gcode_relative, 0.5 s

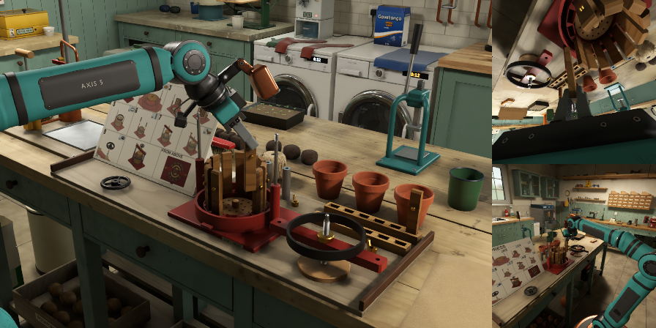R 569 -8 239, 59 -14 -80, 21 98 -1, 11. Camera 15 -969 660, 45 80 -39, 87 -49 0

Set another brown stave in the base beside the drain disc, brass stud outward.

G91 G1 X-0.3 Y5.1 Z-47.3 A0.0 B-0.4 C1.8 S0.0
